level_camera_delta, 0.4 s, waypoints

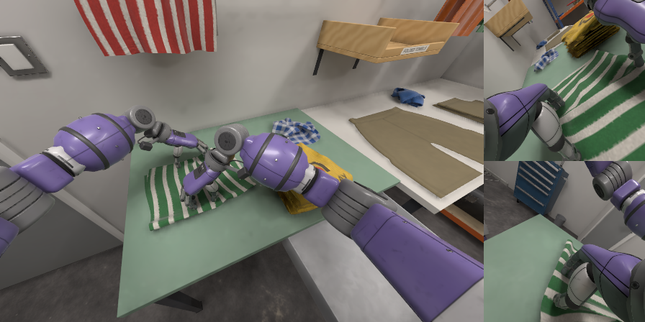R -114 427 256, 0 100 0, -93 0 -36, 41, tips 15 19 124, 21 75 125, 4 75 126, -12 75 122. L -187 430 432, 1 100 0, -91 1 -43, 89, tips 15 5 124, 21 -99 125, 4 -98 125, -13 -99 122. Base. Head 0 45. Camera 1249, 0 71 71, 100 0 0

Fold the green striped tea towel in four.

R500479501500504500501t500499500i500500500m500500500r499500501 L500498498504500491500t500500500i500500500m500500500r500501500 B499500500
